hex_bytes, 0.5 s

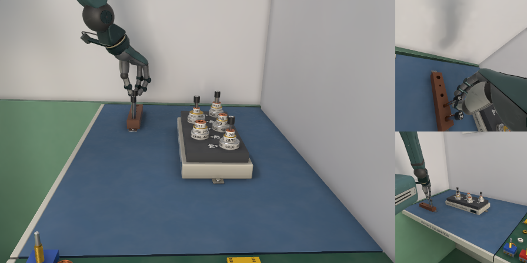R -171 256 1030, 0 100 0, 71 0 70, 9, tips 15 35 124, 24 59 126, 6 60 125. Camera 356, 2 34 94, 100 -5 0

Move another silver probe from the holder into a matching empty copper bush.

58D8674EB80D80F919FFF800800800800800800800800800
